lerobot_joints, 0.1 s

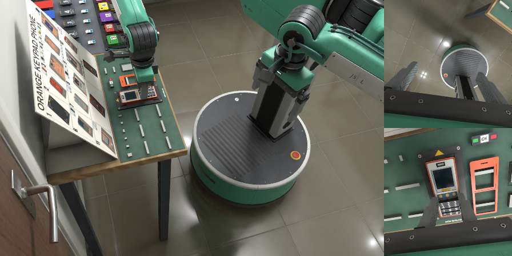R joints 91 31 -106 106 -95 75 -83, 537 -100 32, 2 -1 -100, -35 -94 1, 37. L joints 105 65 -84 133 108 -100 70, 398 269 252, 0 0 -100, 0 -100 0, 110. Torso joints 586. Base. Camera 928 568 893, -40 -43 -81, -79 61 7
{"right_j1.pos": 90.8, "right_j2.pos": 30.8, "right_j3.pos": -106.4, "right_j4.pos": 106.3, "right_j5.pos": -95.4, "right_j6.pos": 74.8, "right_j7.pos": -83.0, "right_grip.pos": 34, "left_j1.pos": 104.7, "left_j2.pos": 64.9, "left_j3.pos": -84.0, "left_j4.pos": 133.0, "left_j5.pos": 107.7, "left_j6.pos": -99.6, "left_j7.pos": 69.9, "left_grip.pos": 100, "t1.pos": 586.2, "forward.pos": 0.0, "left.pos": 0.0, "turn_left.pos": 0.0}

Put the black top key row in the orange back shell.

{"right_j1.pos": 90.7, "right_j2.pos": 30.9, "right_j3.pos": -106.5, "right_j4.pos": 106.5, "right_j5.pos": -95.5, "right_j6.pos": 74.7, "right_j7.pos": -83.0, "right_grip.pos": 32, "left_j1.pos": 104.7, "left_j2.pos": 64.9, "left_j3.pos": -84.0, "left_j4.pos": 133.0, "left_j5.pos": 107.7, "left_j6.pos": -99.6, "left_j7.pos": 69.9, "left_grip.pos": 100, "t1.pos": 586.2, "forward.pos": 0.0, "left.pos": 0.0, "turn_left.pos": 0.0}
